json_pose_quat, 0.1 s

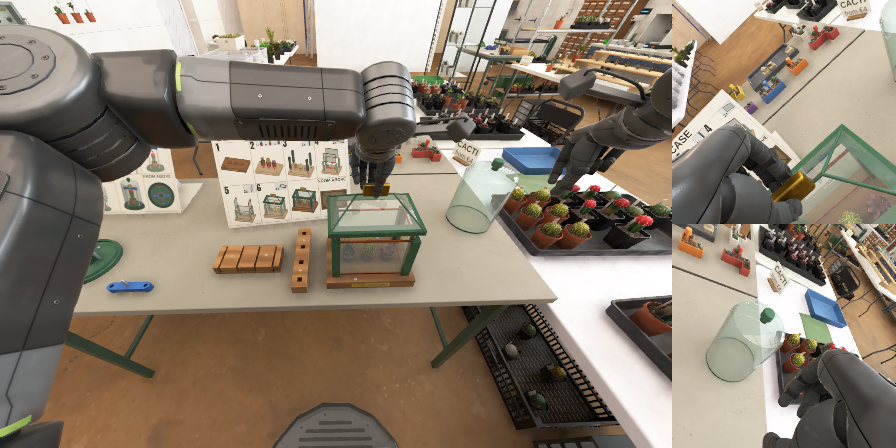R 460 -421 299, 0 0 -100, 88 -48 0, 16, tips 15 25 124, 15 69 126, 6 43 74, -10 40 66, -22 39 60. L 502 -95 262, 5 -2 -100, -99 13 -6, 7, tips 16 -35 125, 21 -57 126, 4 -56 125, -13 -53 122, -28 -52 109. Base. Head -1 40. Camera 110 -5 536, 72 -1 -69, -1 -100 0
{"right": {"position": [0.460, -0.421, 0.299], "rotation": [0.000, 0.861, 0.508, 0.001], "gripper": 0.016, "thumb": [0.015, 0.025, 0.124], "index": [0.015, 0.069, 0.126], "middle": [0.006, 0.043, 0.074], "ring": [-0.010, 0.040, 0.066], "little": [-0.022, 0.039, 0.060]}, "left": {"position": [0.502, -0.095, 0.262], "rotation": [0.014, -0.659, 0.751, -0.025], "gripper": 0.007, "thumb": [0.016, -0.035, 0.125], "index": [0.021, -0.057, 0.126], "middle": [0.004, -0.056, 0.125], "ring": [-0.013, -0.053, 0.122], "little": [-0.028, -0.052, 0.109]}, "base": [0.000, 0.000, 0.000], "head": [-0.012, 0.700]}

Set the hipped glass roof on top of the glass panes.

{"right": {"position": [0.460, -0.420, 0.300], "index": [0.015, 0.068, 0.126], "little": [-0.021, 0.039, 0.060]}, "left": {"position": [0.502, -0.098, 0.250], "rotation": [0.013, -0.655, 0.755, -0.027], "gripper": 0.000, "thumb": [0.015, -0.054, 0.118], "index": [0.020, -0.044, 0.122], "middle": [0.004, -0.052, 0.124], "ring": [-0.012, -0.049, 0.120]}, "head": [-0.013, 0.700]}
